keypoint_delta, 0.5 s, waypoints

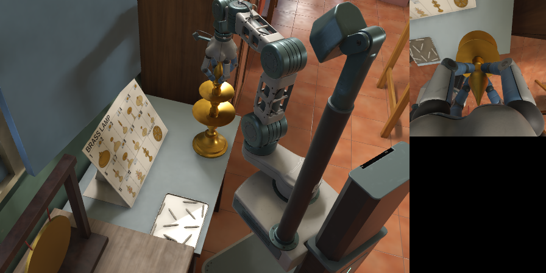R 111 850 1130, 0 100 0, 93 0 37, 25, tips 0 -22 156, 22 0 156, 0 22 156, -22 0 156. Base. Camera 1217, 5 72 69, 100 -7 0

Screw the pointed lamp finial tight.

R500500500539500468460500533t500498500i501500500m500501500r498500501
